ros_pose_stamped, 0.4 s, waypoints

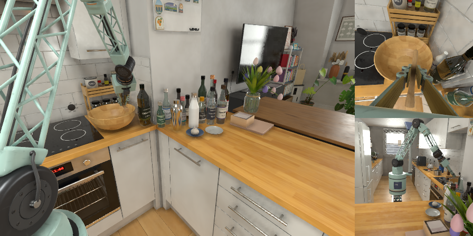R 570 679 1133, 14 65 -75, 98 -18 2, 16. Camera 138 -418 1493, 58 71 -40, 77 -64 -1
pose: {position: {x: 0.5696, y: 0.6789, z: 1.1326}, orientation: {x: -0.717, y: -0.601, z: -0.278, w: 0.219}}
gripper: {position: 0.0164}

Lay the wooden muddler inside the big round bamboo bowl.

pose: {position: {x: 0.5614, y: 0.7265, z: 1.1260}, orientation: {x: -0.709, y: -0.602, z: -0.287, w: 0.228}}
gripper: {position: 0.0000}
